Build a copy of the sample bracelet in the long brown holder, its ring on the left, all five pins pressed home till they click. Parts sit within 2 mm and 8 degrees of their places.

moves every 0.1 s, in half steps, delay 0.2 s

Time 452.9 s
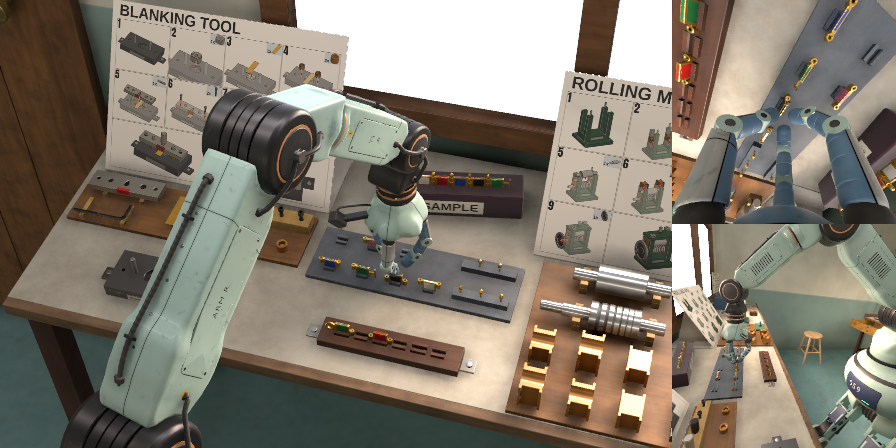C547 R508828539500600500532501595013t500485646i512507646m487507646e468713483

hold
R500508500
R499516499
R499522499
R499522499t500504500i497498500m504498500
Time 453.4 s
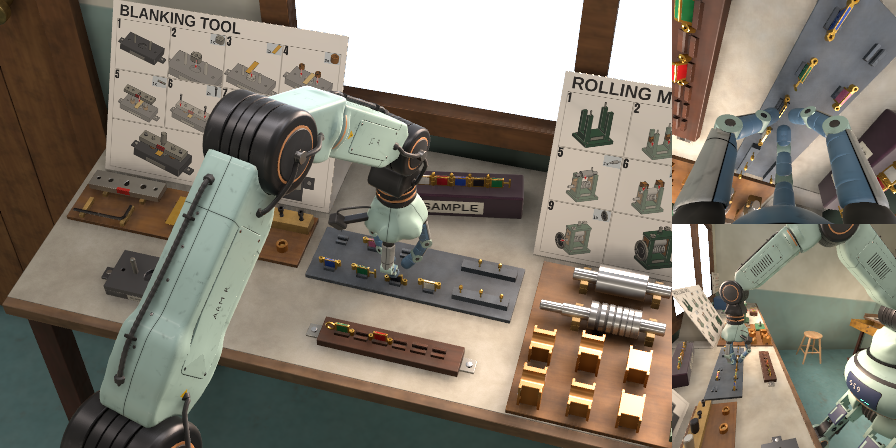C547 R508830539500600500532500595014t500485646i512507646m487507646e468714484

R500520500
R500514500t500504500m504498500
R500508500i497498500m504497500
Rt500499500i497497500m499500500
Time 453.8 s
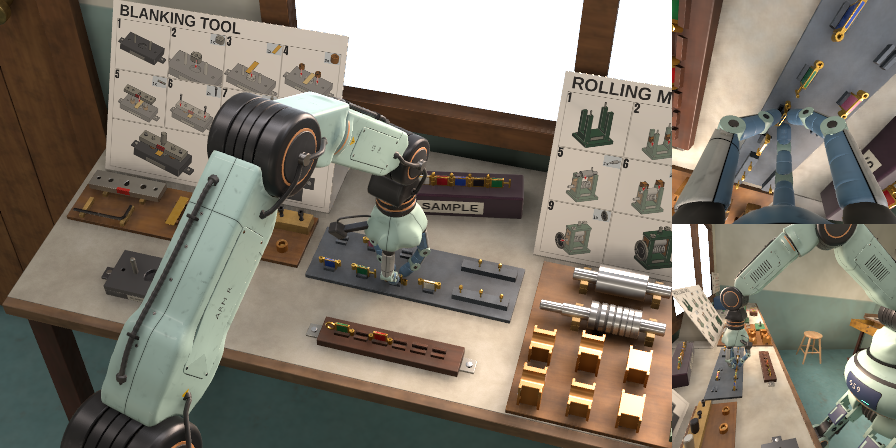C547 R508834539500600500532500595008t500488647i510506646m490506647e469716485

Ri496497500m499500500
Ri496497500
Rt500504498i497498498m504497498
Rt500510495i490494493m512493493
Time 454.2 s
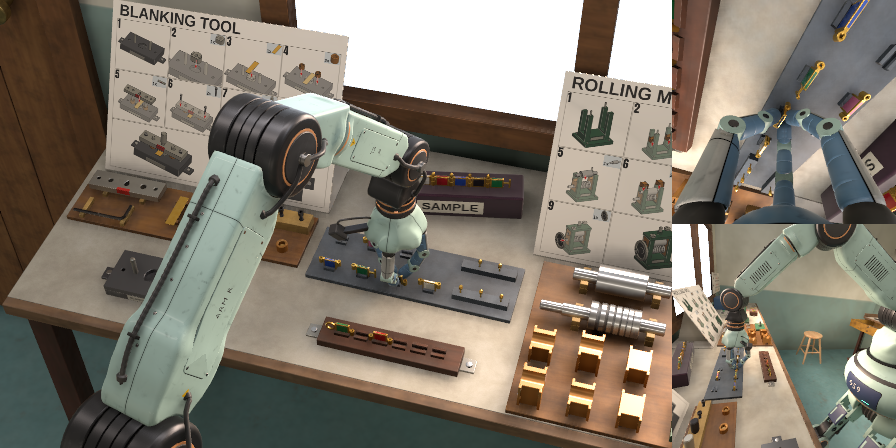C547 R508834539500600500532500595006t500486647i507505647m490506647e469716485

R500498500t500515492i484490487m519489488
R500488500t500516492i483489487m519489487
R500474497i483489487
R502464485
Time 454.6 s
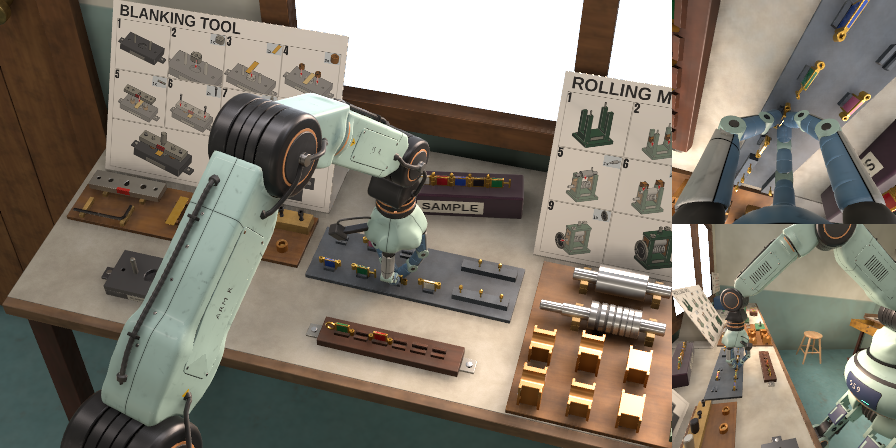C547 R508834539500600500532500595000t500489646i505504645m494504645e469715485

R508460466
R515470439499500501500
R519486413496500501500
R523496399494498502500
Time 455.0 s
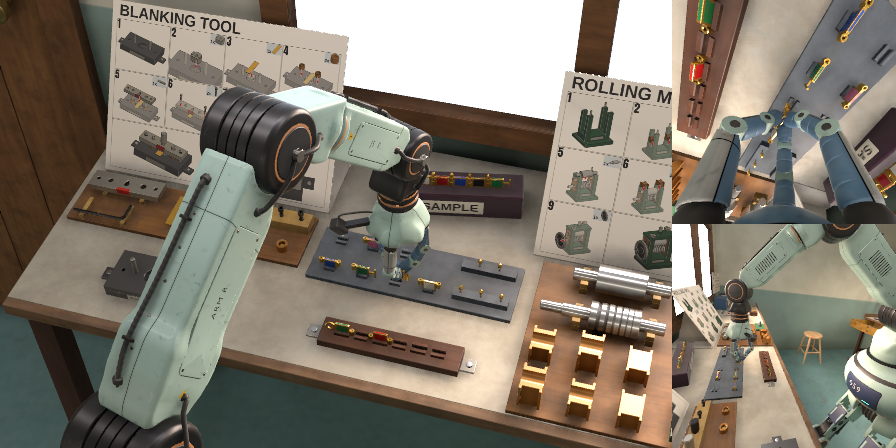C547 R509826531500600500532500595000t500489646i505504645m494504645e468708479

R523500399494498502500
R521508412496498501500
R515514430496498501500
R509518459
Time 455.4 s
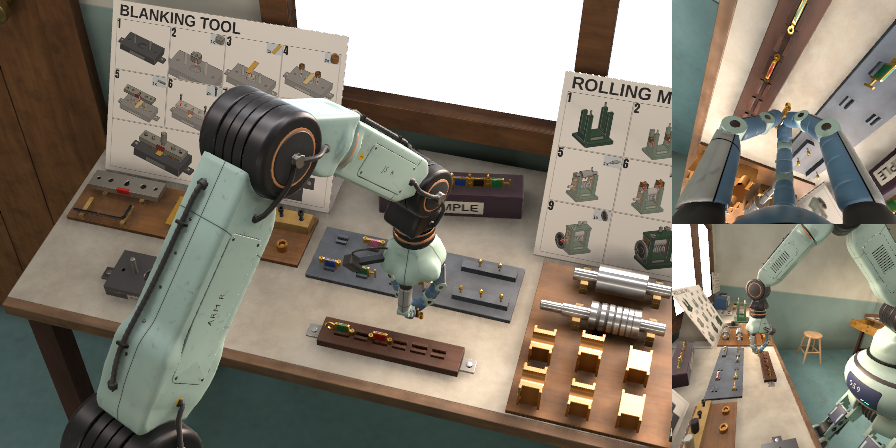C547 R514827510498600497531503595000t500489646i505504645m494504645e470702471

R504518483
R502514496
R500508500499500499500
hold
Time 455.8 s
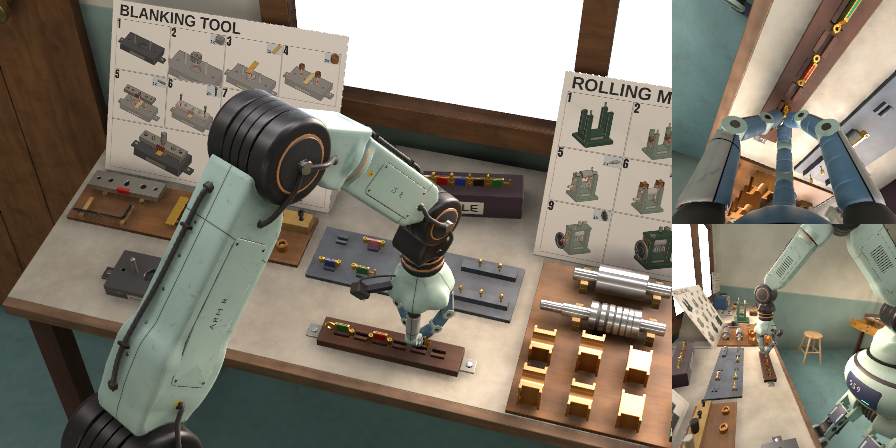C547 R515830504498600496530505595000t500489646i505504645m494504645e472703470

hold
hold
R500502500
R500506500
R500510500
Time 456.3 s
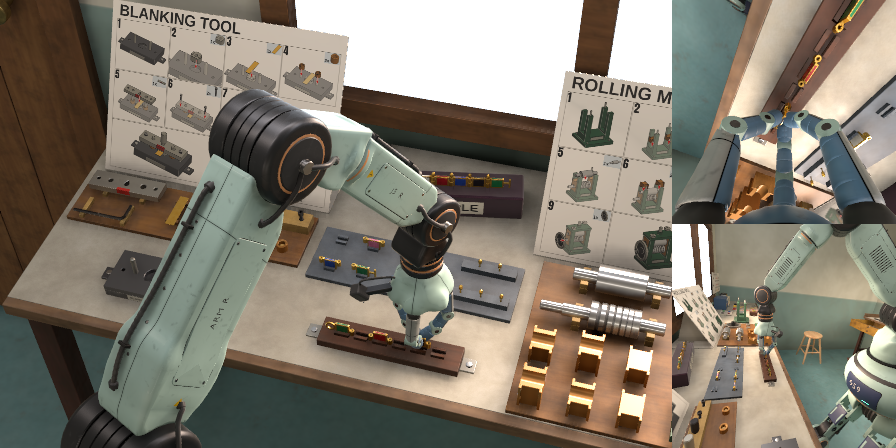C547 R515831504498600495530505595000t500489646i505504645m494504645e472703470

R500510500
R500510500
R500510500
R500508500
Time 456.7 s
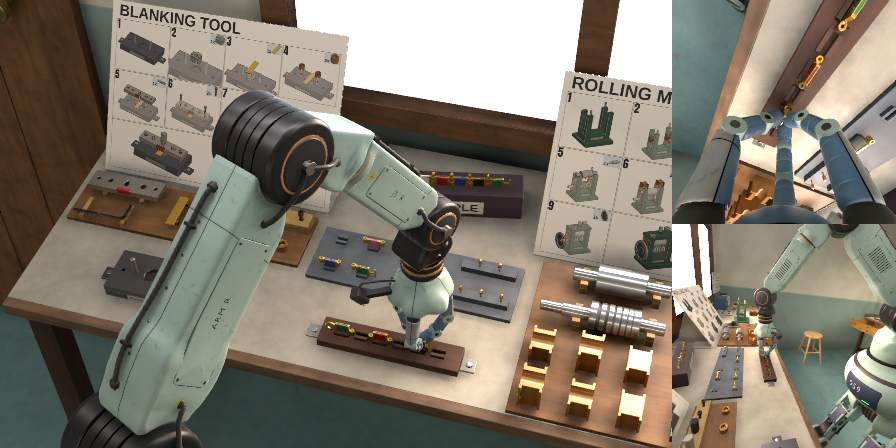C547 R515833504498600495530505595000t500489646i505504645m494504645e473704471

hold
hold
Rt500507496i491494494m509494494
Rt500499500i499500500m501500500
Rt500498500i502501500m498501500
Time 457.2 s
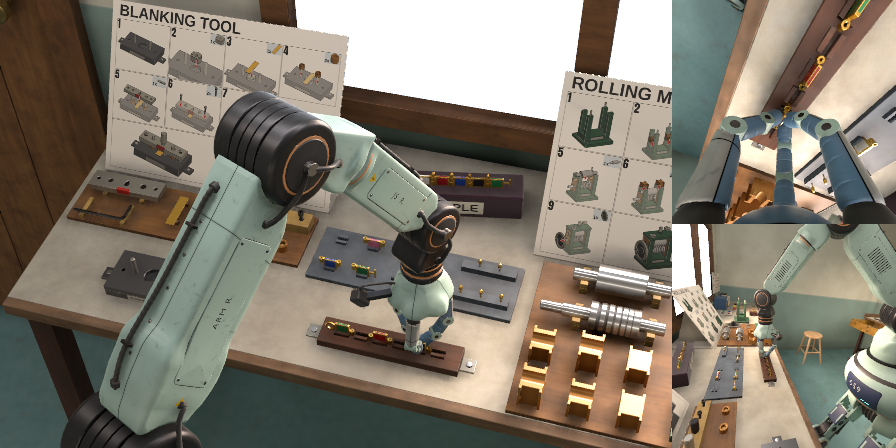C547 R515834504498600495530505595000t500489646i505504645m494504645e474705471

Rt500497500i503502500m497502500
hold
Ri502501500
hold
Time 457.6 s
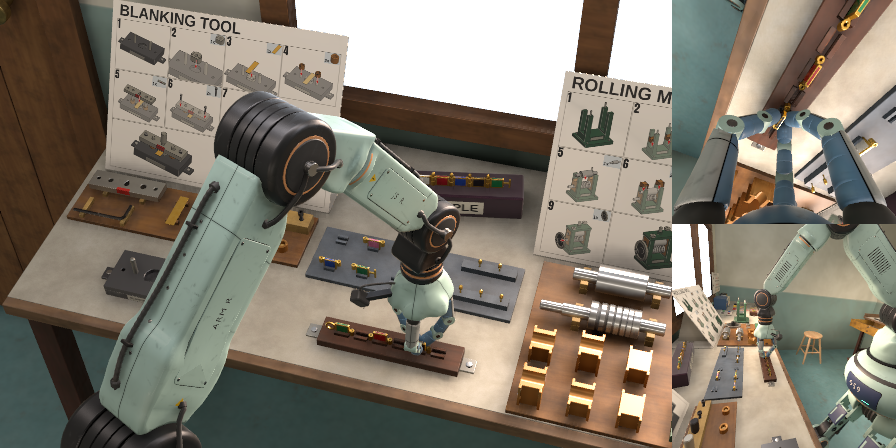C547 R515834504498600495530505595005t500486646i507505645m492505645e474705471

Rt500501500
R500494500i502501501
R500484500
R502474509i503501501m498501501
R504468526
